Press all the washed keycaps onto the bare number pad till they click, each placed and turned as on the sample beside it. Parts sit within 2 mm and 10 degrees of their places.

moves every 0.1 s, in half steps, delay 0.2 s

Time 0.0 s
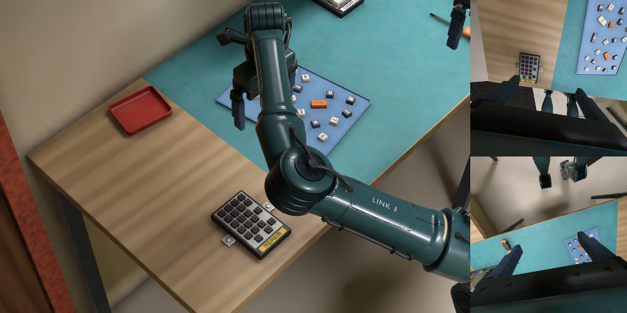C551 R609762542501600499425500434110e681719557 L507772504500600501575499566110e518730431

hold
B503501505
B512505518
B524510535
B534514551
B541517562
B544519566
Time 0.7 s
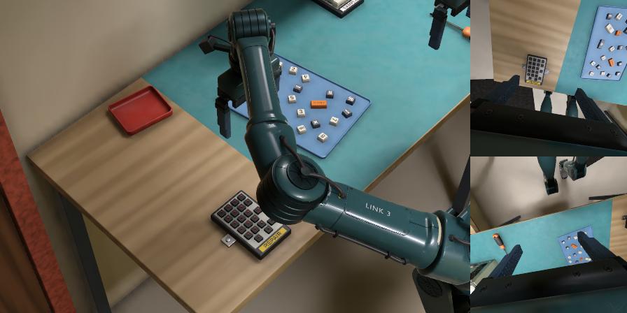C551 R596761543500600499430500429110e670719562 L497772498499600501570500571110e514730427

B543519565
B539517559
B531514548
B521509533
B510504516
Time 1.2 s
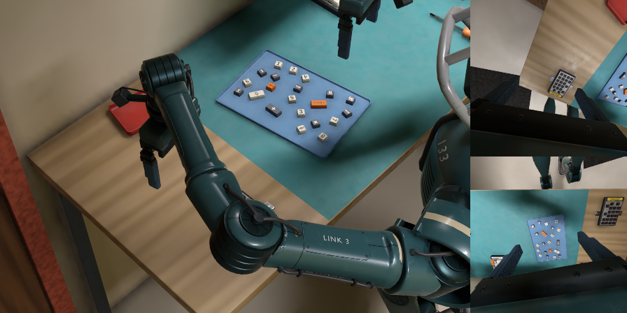C551 R550762539501600499448500415110e619719574 L465773472500600501551499586110e499731407

hold
hold
hold
hold
hold
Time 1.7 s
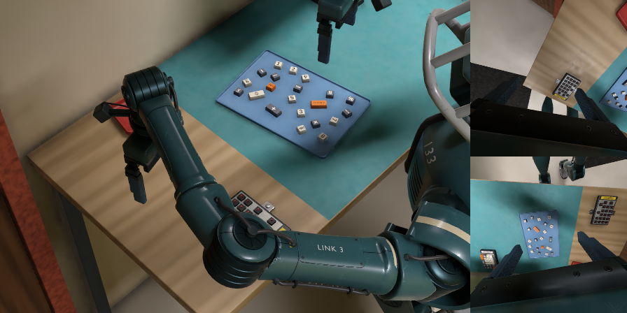C551 R543761537501600499452500412110e606719576 L461772466500600501548499588110e496731401

hold
R498500508500510500460 L496494491
R493504515500522500460 L488488481
R488522526500536500460 L480480467
R483542539500552500460 L475474454
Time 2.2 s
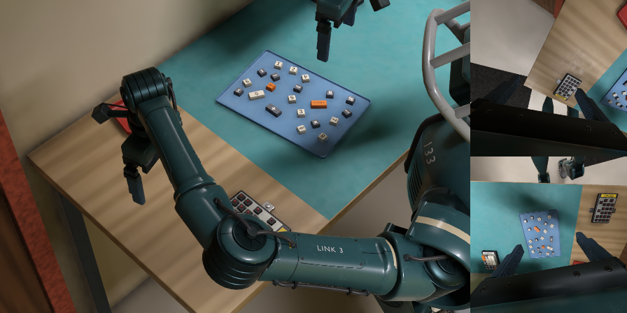C551 R543762538501600499447500415100e606719576 L460771465500600501548499588110e496730401

R481562549500566500460e506518511 L471470447
R478578555500574500460e505522513 L469468444
R475590560500580502460e501528515 L469470444
R474596564502582502467e495530513 L472472449
R474600562502582500500e489532512 L477478462
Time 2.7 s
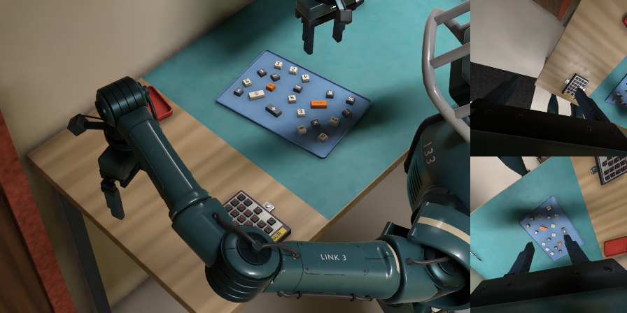C551 R538777550501600499410500457055e606723578 L453764452500600501548499588110e497729395

R477598559500578500500e486532509 L485486476
R478592553500570502500 L492494488
R482586545502560502500
R487570530502542502500
R492552519502526500500
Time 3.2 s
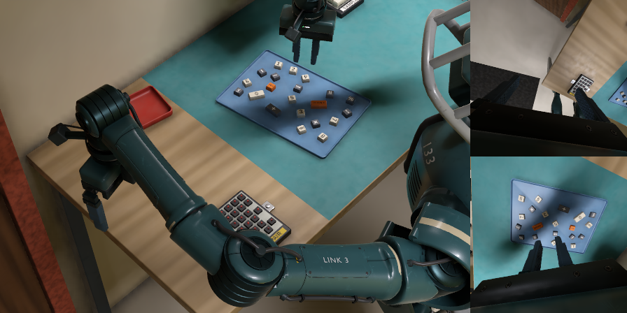C551 R531803565500600499404501527026e603732581 L448760444500600501548499588110e498729393

R496528509500514500500
R498510502
hold
hold
hold
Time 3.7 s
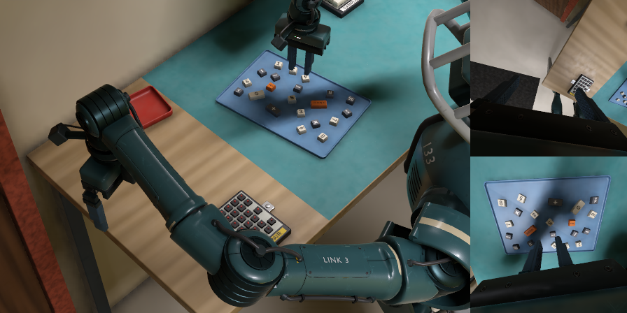C551 R530813569500600500410500543026e601736582 L448760444499600501548499588110e498729393

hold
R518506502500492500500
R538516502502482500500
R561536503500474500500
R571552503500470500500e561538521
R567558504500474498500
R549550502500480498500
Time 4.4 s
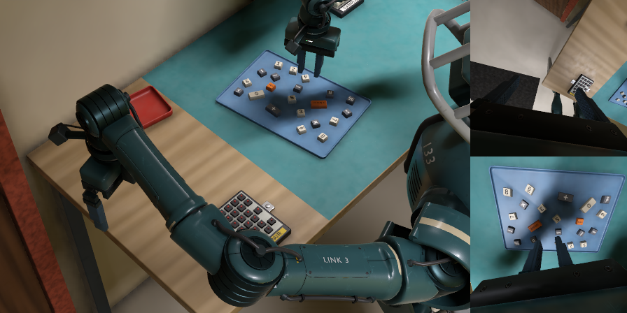C551 R537816569500600500405500532026e607738584 L448760444500600501548499588110e498729393

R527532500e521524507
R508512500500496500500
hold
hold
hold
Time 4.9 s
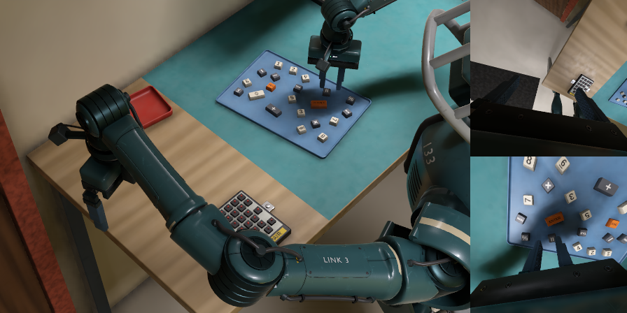C551 R548827569500600500401500517026e616746587 L448760444500600501548499588110e498729393

R495490505500502500500
R490484510500504500500
R483488515498506500500
R479498520498508500500
R482508519
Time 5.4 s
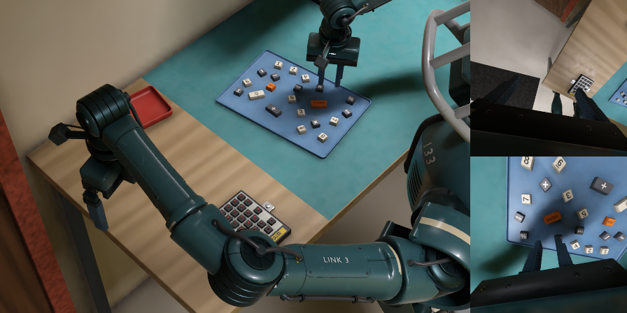C551 R547825571500600500402500519026e615745587 L448760444499600501548499588110e498729393

R485512513500504500500
R492510507
hold
hold
hold
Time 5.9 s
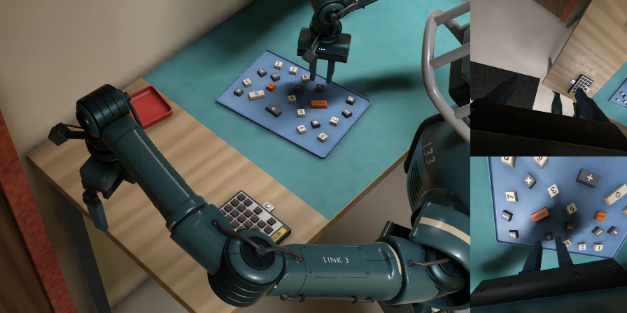C551 R543826574501600499403501523026e612746587 L448760444500600501548499588110e498729393

R500510500500502500500
R500522500
R500530500500502500500
R500530500
R500526500
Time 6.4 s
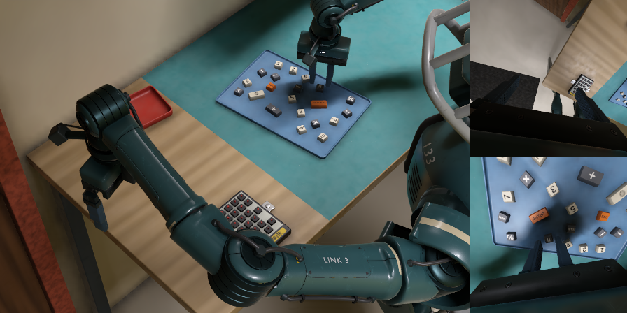C551 R543829574500600499403501524026e612747587 L448760444500600501548499588110e498729393

R500518500
R500512500
R500508500
R500506500
hold
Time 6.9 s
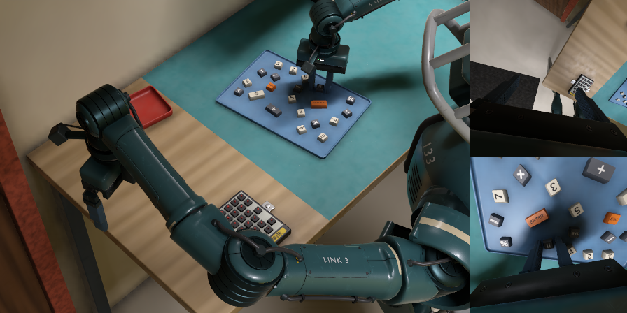C551 R543835574500600499403501525026e610749587 L448760444499600501548499588110e498729393

hold
R500502500
R500500500500500500486
hold
hold
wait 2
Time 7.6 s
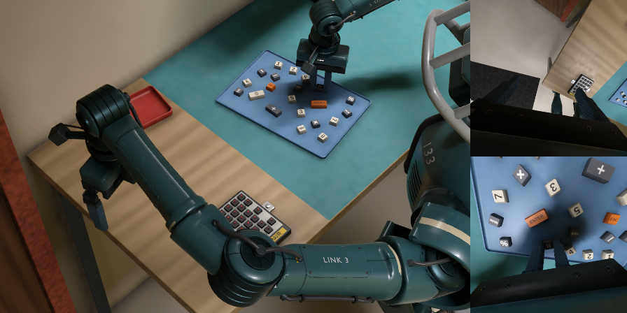C551 R543835574501600499403501524018e610750587 L448760444500600501548499588110e498729393

hold
R502488500
R500476498
R495472493500502500500
R489474483e489480496
R480474469500506500500 L500500500
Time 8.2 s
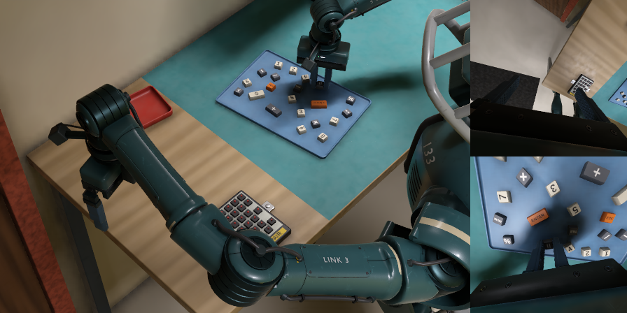C551 R543831573500600499403501525018e611748587 L448760444499600501548499588110e498729393

R473474455500508500500
R464476441500510500500
R458478430500512500500
R450480418500516500500
R446482411500516500500
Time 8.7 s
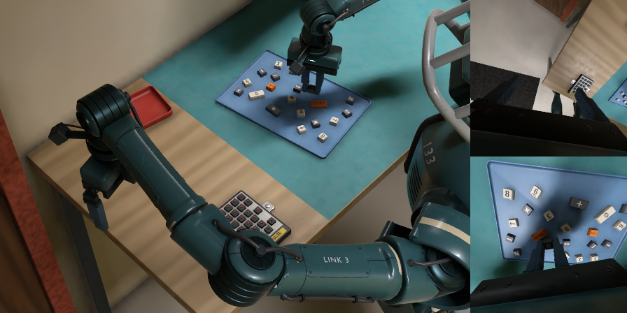C551 R536825562501600499405501532018e604744585 L448760444499600501548499588110e498728393

R441484403500518500500e419482460
R439486401498518502500e414484451
R438486397498518502500
R438490397500518500500
R438494397500520500500
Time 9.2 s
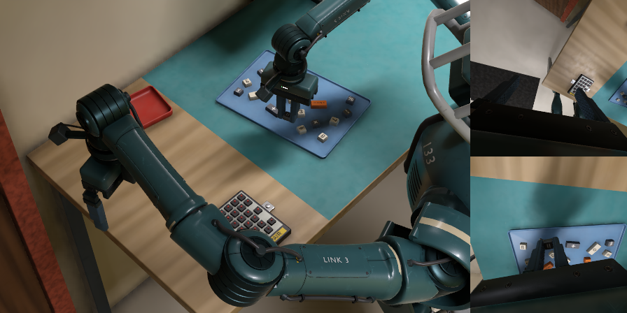C551 R521820538501600499412501547018e583740575 L448760444499600501548499588110e498728393

R438496399500520502500
R441498401500518502500
R446502409500516500500
R450506418500514500500
R455508425500514502500e458508428
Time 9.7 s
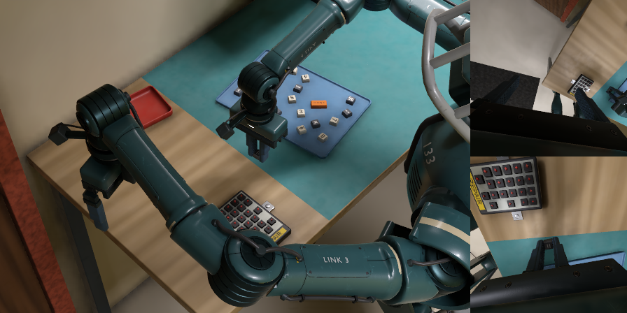C551 R505819510501600500421501562018e562741556 L448760444499600501548499588110e498728393

R462512439500512502500
R470514451500508502500
R479520465500506500500
R487522477500504500500
R494514490
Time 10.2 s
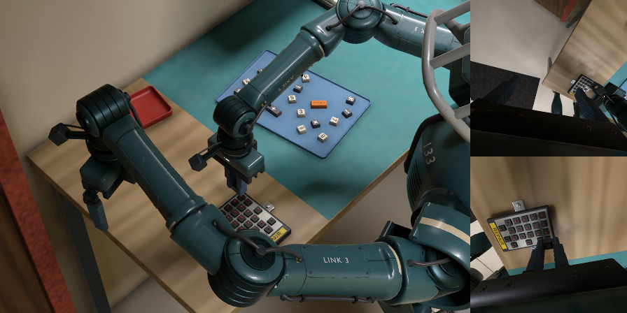C551 R494822493501600500428501570018e551745538 L448760444499600501548499588110e498728393

hold
R500500500
hold
R500502500
R502504502
R503506505
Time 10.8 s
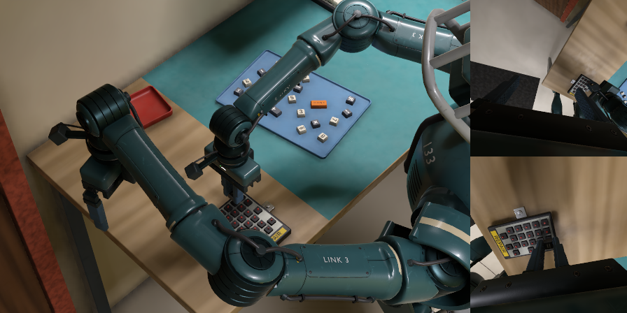C551 R493824491501600500429501571018e550748534 L448760444499600501548499588110e498728393

R503510503
R502512500
R500514500
R498514500
R500510500
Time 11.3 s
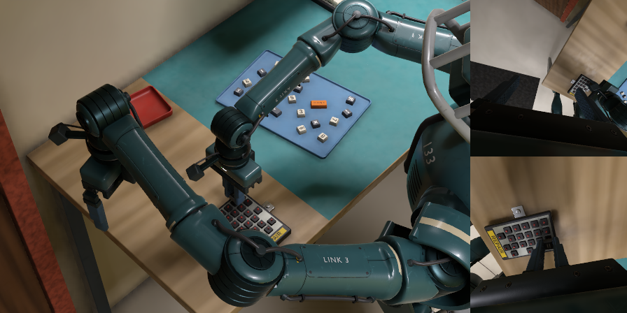C551 R493826492501600500429501571018e550749535 L448760444500600501548499588110e498728393

R500506500
hold
hold
R500500500500502500510
R500500500500502500503
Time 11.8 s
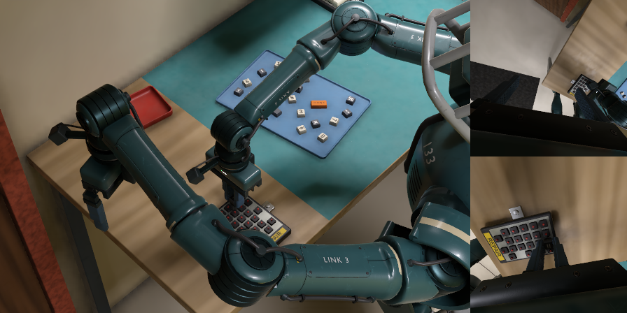C551 R493829491501600500429501571018e549750534 L448760444499600501548499588110e498728393

R500498500500500500500
R500490500
R502482500
R502486500
hold
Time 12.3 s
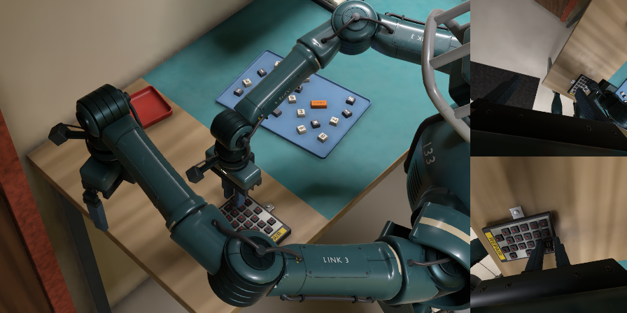C551 R493827491501600500430501571021e550749535 L448760444500600501548499588110e498728393

hold
R498500500500500500479
hold
hold
hold
hold
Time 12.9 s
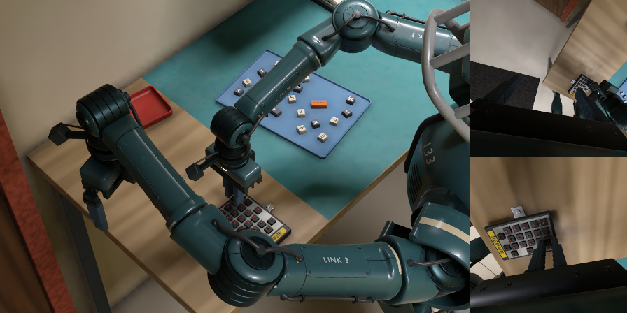C551 R493826492501600500430501571009e550748535 L448760444500600501548499588110e498728393

R500506500
R500514500
R500520500
R500524500
R502526500
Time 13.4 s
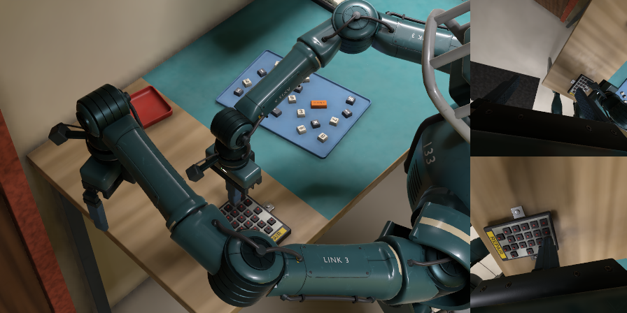C551 R493827491501600500430501571000e550749535 L449760444499600501548499588110e498728393

hold
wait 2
R502506500
R502490502500500500523
R508474510500502500500
R513464523500508500500
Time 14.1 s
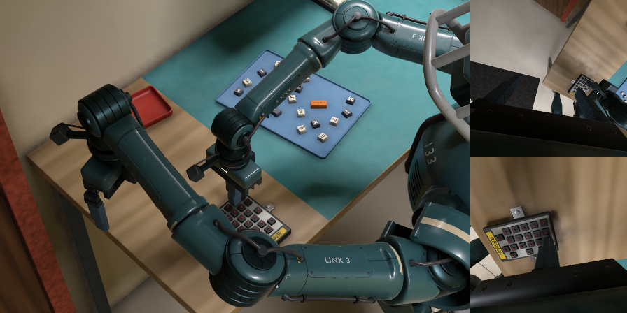C551 R493827492501600500430500571000e550749535 L449760444499600501548499588110e498729393

R526470542498514500500
R534478561500520500500
R545484577500524500500
R552488589500528500500
R558494600500532498500e563474579
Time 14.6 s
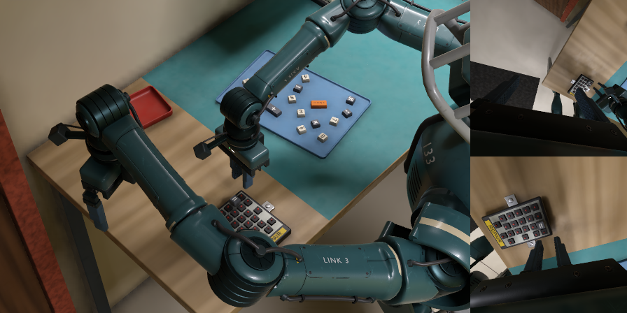C551 R500820502500600500439500579023e557741549 L448760444500600501548499588110e498728393

R561500605500534498500e571476577
R563504608500536500500e576484574
R563510608500534500500
R562514603500532498500
R557518594500530498500
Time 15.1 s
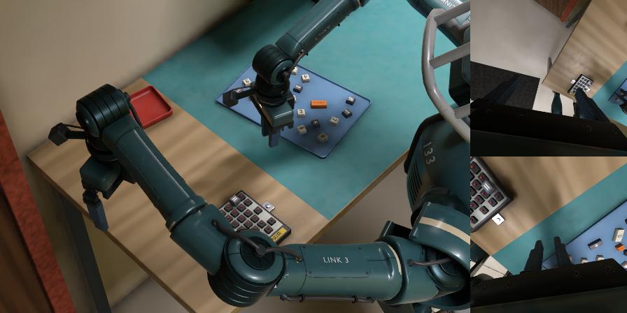C551 R514819527500600499463501593023e572737566 L448760444500600501548499588110e498728393

R548522582500528498500
R540528570500524498500
R530532549500516498500
R520532531502510500500
R509520514502504500500
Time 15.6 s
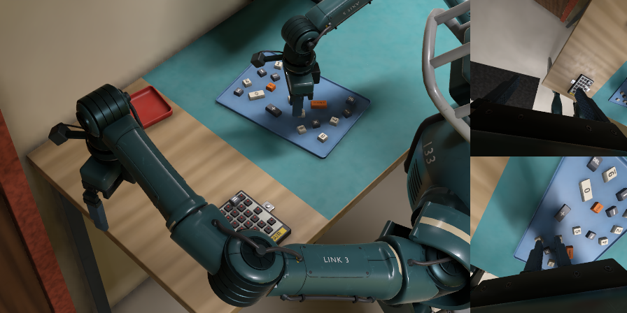C551 R529825552501600499491501600023e592740580 L448760444500600501548499588110e498728393

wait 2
R500500500
hold
R500502502
R500506502500498500500
R500518500
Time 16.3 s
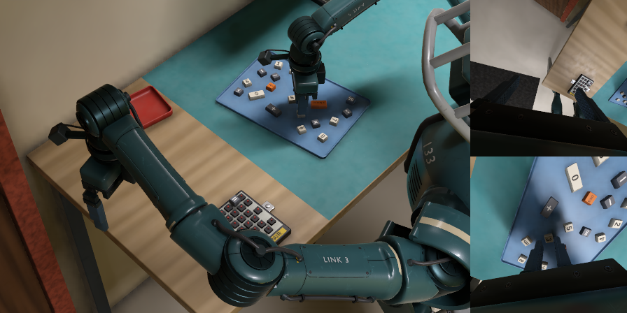C551 R531829555501600499493501600023e593741581 L448760444500600501548499588110e498728393

R500526500
R500526500
R500520500
R500510500
R500504500
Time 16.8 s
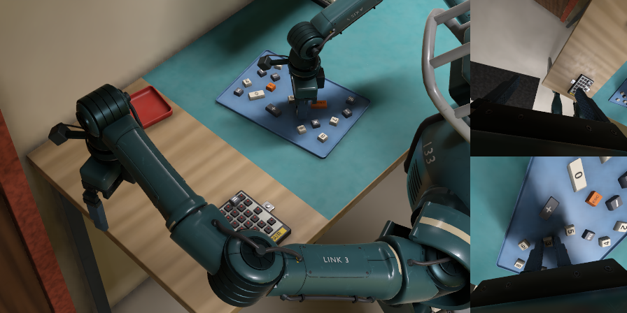C551 R531834555501600499493501600023e592744581 L448760444500600501548499588110e498728393

hold
R500502500500500500489
hold
hold
hold
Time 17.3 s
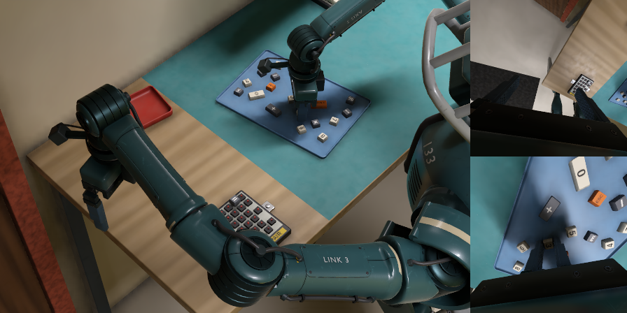C551 R531835555501600499493501600018e592744581 L448760444499600501548499588110e498728393

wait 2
R500490500
R500478500
R496468489500498500500
R493466476500494500500
R486468458500488500500
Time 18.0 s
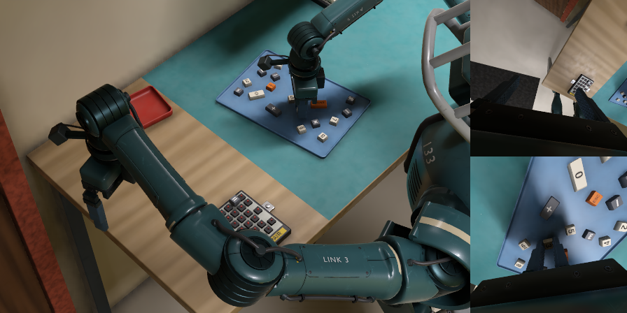C551 R531832555501600499493501600018e592743581 L448760444500600501548499588110e498728393

R480472440500484500500
R476474423500480500500
R472476410500476500500
R467480397498474500500
R464484390498472500500e432488446
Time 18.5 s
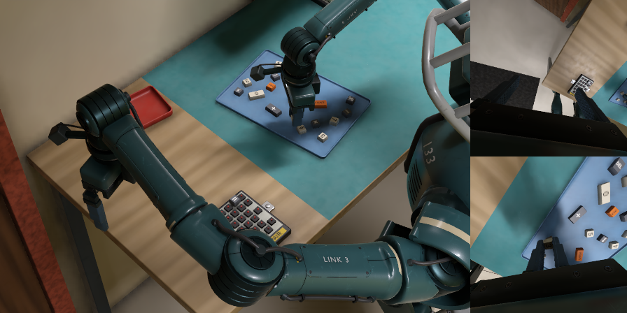C551 R526824539501600500478500598018e586739577 L448760444499600501548499588110e498728393

R463486386500470500500
R462488383500468500500
R466494384500470500500
R465498388500472502500
R467502395498472502500
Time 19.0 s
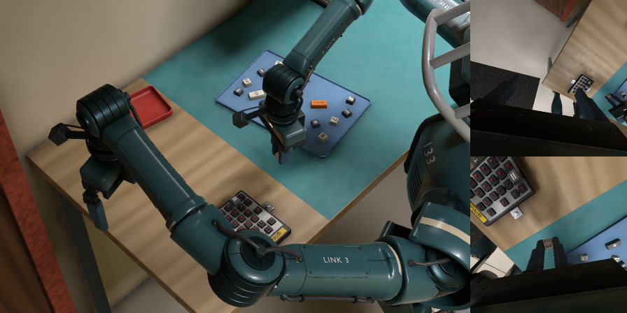C551 R516820506502600500450501587018e564738557 L448760444500600501548499588110e498728393

R472506404498474500500
R475512417500478500500
R478516432500482502500
R483522453500488502500
R490524471500492502500
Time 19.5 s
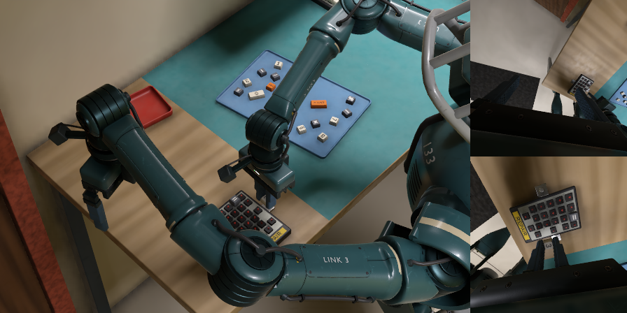C551 R509821484501600500433501574018e553742541 L448760444499600501548499588110e498728393

R495516487
R499506496
hold
hold
R500506502
R500512500
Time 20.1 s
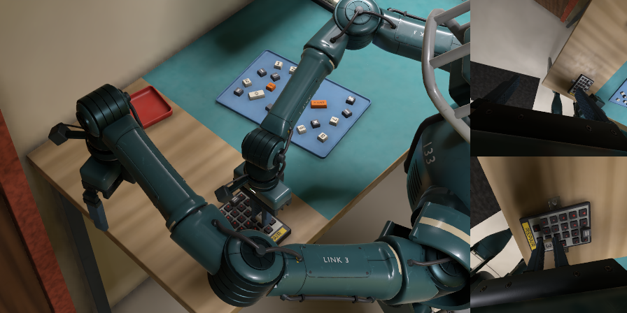C551 R507825478500600500430500571018e550746534 L448760444499600501548499588110e498728393

R500514500
R500514500
R500510500
R500506500
hold
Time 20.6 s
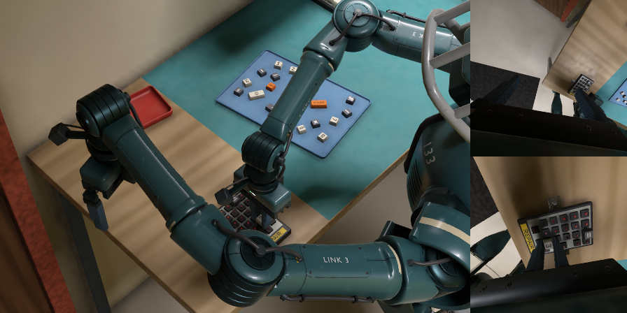C551 R507828478500600500430500571018e550747534 L448760444500600501548499588110e498728393

hold
R502498500
R502496500
R500498500
R500504500
hold
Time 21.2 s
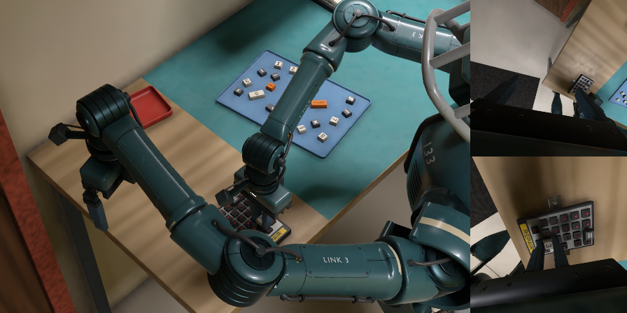C551 R507828478500600500430500571018e550747534 L448760444500600501548499588110e498728393

hold
R500498498
hold
hold
R500502500
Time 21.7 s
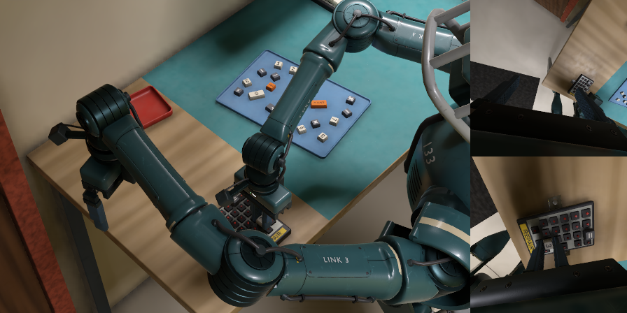C551 R507828478500600500430500571018e550747534 L448760444500600501548499588110e498728393

hold
hold
hold
R498502500500500500510
R498502500500500500503
R500496500
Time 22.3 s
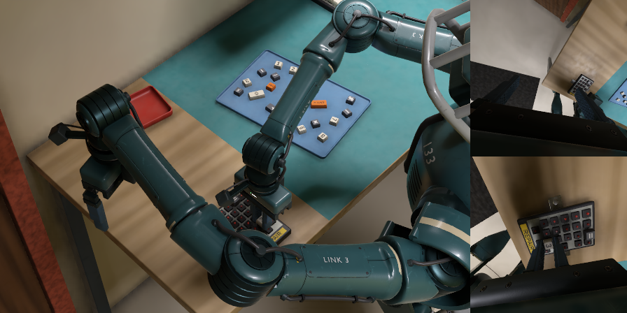C551 R507829478500600500430500571018e550748534 L448760444500600501548499588110e498728393

R502486502
R502482502500500500479
hold
hold
R498500500
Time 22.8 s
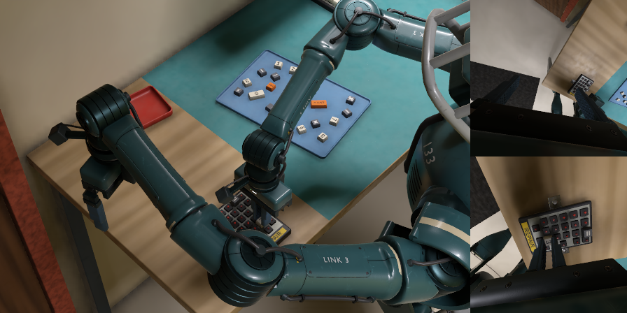C551 R507826478501600500430500571003e550746534 L448760444500600501548499588110e498728393

R500502500
R500510500e499498496
R500518500
R500522500
R500526500
